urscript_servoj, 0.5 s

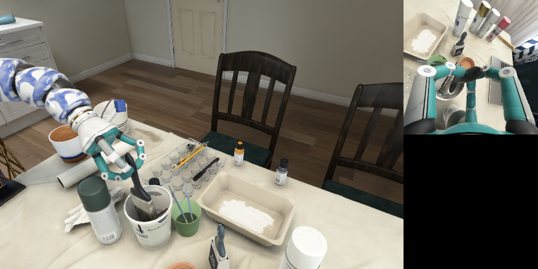R joints 8 -6 11 31 -26 -23 147, 578 -482 1016, 56 -64 -53, -75 -66 0, 9, tips 0 -18 132, 8 5 132, -9 6 132. Torso joints 874. Camera 633 -891 1394, 19 79 -59, 97 -24 -1
servoj([0.1392, -0.1018, 0.1912, 0.5360, -0.4462, -0.3941, 2.5654])
rq_move(238)
set_thumb([0.000, -0.018, 0.132])
set_index([0.008, 0.005, 0.132])
set_middle([-0.009, 0.006, 0.132])
set_torso([0.874])

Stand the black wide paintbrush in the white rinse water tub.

servoj([0.1288, -0.0949, 0.1366, 0.4929, -0.5512, -0.3424, 2.5973])
rq_move(255)
set_thumb([0.000, -0.010, 0.127])
set_index([0.006, -0.001, 0.129])
set_middle([-0.008, 0.000, 0.130])
